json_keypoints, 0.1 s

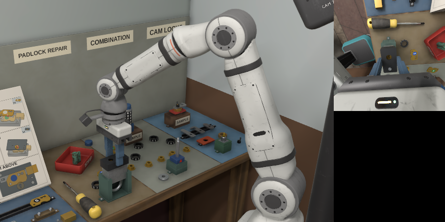R 531 67 126, -1 0 -100, 97 -26 -1, 40. Base. Camera -223 938 792, 50 -76 -41, -83 -56 3
{"arm": {"points": [531.7, 67.2, 245.9, 501.9, 75.0, 126.1, 560.1, 59.6, 125.8]}, "base": [0.0, 0.0, 0.000]}

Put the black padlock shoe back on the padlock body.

{"arm": {"points": [530.7, 67.3, 245.7, 503.3, 74.4, 125.8, 556.8, 60.2, 125.5]}, "base": [0.1, 0.0, 0.000]}
